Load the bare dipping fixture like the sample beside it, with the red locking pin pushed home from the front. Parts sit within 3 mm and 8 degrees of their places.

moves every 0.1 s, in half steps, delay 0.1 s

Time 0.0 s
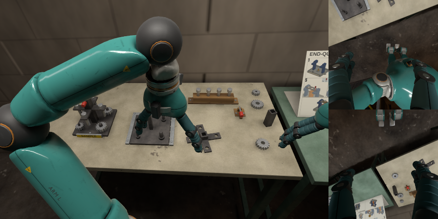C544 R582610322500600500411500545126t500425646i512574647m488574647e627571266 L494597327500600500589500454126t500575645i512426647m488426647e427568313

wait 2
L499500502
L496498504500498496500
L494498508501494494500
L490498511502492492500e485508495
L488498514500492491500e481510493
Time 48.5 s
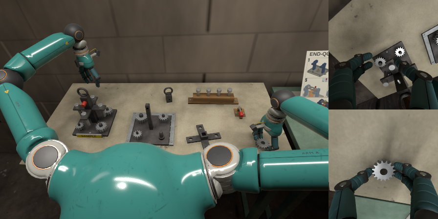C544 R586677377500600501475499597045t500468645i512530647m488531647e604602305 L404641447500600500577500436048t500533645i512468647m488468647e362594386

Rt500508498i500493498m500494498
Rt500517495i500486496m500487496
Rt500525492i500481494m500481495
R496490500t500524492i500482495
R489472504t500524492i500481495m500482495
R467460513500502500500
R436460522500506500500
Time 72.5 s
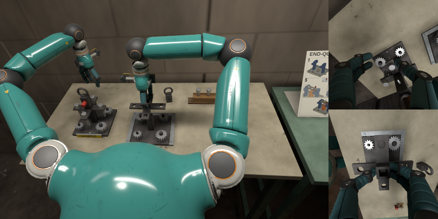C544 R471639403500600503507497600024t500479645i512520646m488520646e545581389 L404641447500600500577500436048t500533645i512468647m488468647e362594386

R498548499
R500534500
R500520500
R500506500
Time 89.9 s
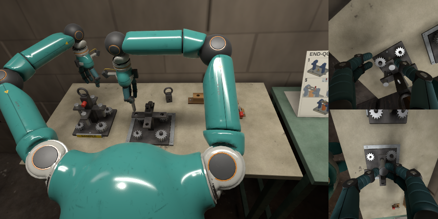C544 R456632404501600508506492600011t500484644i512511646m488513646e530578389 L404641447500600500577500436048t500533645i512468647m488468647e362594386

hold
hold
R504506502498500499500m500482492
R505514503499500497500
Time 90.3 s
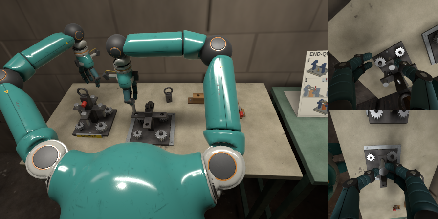C544 R456633404500600507506493600011t500484644i512511646m488513646e531578389 L404641447500600500577500436048t500533645i512468647m488468647e362594386

R505516503
R502514501
R500516500
R500520500
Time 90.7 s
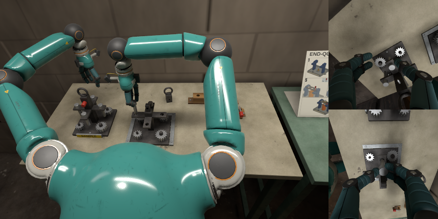C544 R457637404501600507506493600011t500484644i512511646m488512646e531580390 L404641447500600500577500436048t500533645i512468647m488468647e362594386

R499532502e500508504
R499544502e499512506
R500548500
R500546500
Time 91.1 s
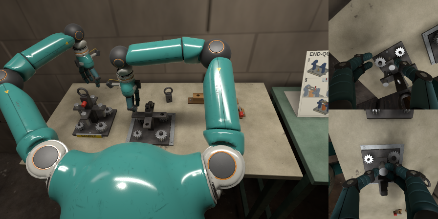C544 R457645404501600507506493600011t500484644i512511646m488512646e531582391 L404641447500600500577500436048t500533645i512468647m488468647e362594386

R500534500
R500520500
R500508500
hold
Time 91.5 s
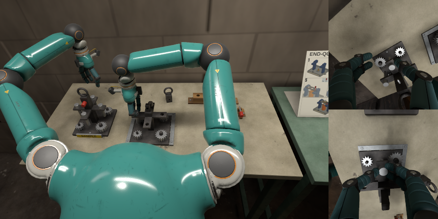C544 R457651404501600507506493600011t500484644i512511646m488512646e531586393 L404641447500600500577500436048t500533645i512468647m488468647e362594386

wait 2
Rt500510496i500492497m500491496
Rt500501500i500499500m500499500
R500498500t500499500i500501500m500501500
Rt500498500i500503500m500503500
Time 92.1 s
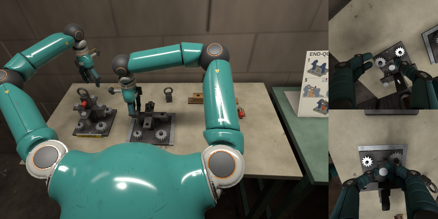C544 R457651404501600507506493600013t500483645i512512646m488513646e531586393 L404641447500600500577500436048t500533645i512468647m488468647e362594386

R500500500t500497500i500504500m500504500
R500496500t500493500i500509500m500508500
R500478500t500493500i500509500m500508500
R502456501t500496500
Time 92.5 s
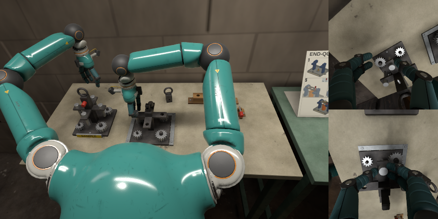C544 R457651404501600507506493600021t500479645i512516646m488517646e531585393 L404641447500600500577500436048t500533645i512468647m488468647e362594386

R514432507
R531418513e526466479
R556426523e546472478
R578446532e563486482
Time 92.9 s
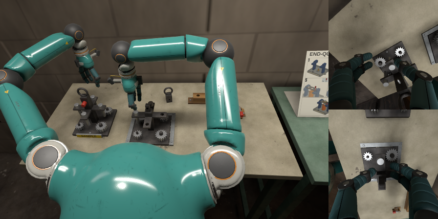C544 R460637406501600507506493600032t500475645i512523646m488523646e534580390 L404641447500600500577500436048t500533645i512468647m488468647e362594386

R591470541e574502485
R597486543e576510486
R599500543e575516484
R598506542
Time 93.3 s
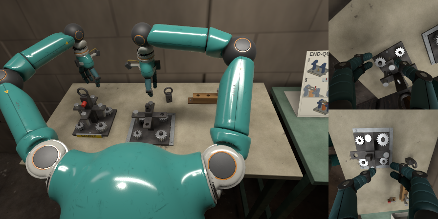C544 R479629414501600507506493600032t500475645i512523646m488523646e549580386 L404641447500600500577500436048t500533645i512468647m488468647e362594386

R598512542
R597514543
R598520542
R596522541e554522477
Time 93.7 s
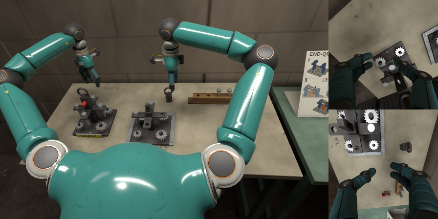C544 R500631423501600507506493600032t500475645i512523646m488523646e564585383 L404641447500600500577500436048t500533645i512468647m488468647e362594386

R595522543e547518477
R595522543
R596526541
R596526541
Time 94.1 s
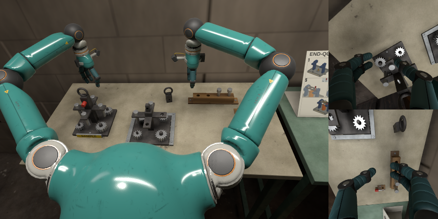C544 R521636432501600507505493600032t500475645i512523646m488523646e575590378 L404641447500600500577500436048t500533645i512468647m488468647e362594386

R596524541
R594526540
R588528539e517512488
R579530535e512512493
